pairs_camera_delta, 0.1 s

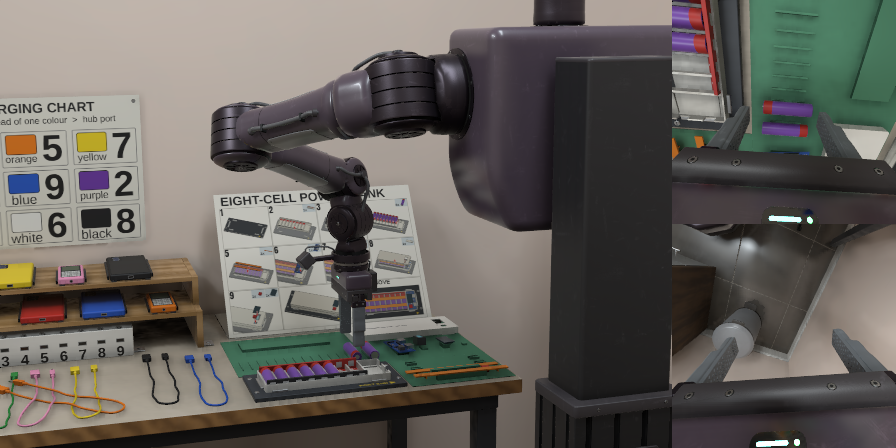R 504 24 2047, 1 98 18, -66 -13 74, 110. L 29 198 1840, 2 98 18, -26 -17 95, 78. Base. Camera 576, -1 -98 -18

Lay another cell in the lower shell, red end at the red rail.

R: position x=+0 y=+0 z=+0 | L: position x=+1 y=+3 z=+5 rotation rx=+0.3 ry=+0.0 rz=+0.0 | base forward=+0 left=+0 turn_left=+0.0
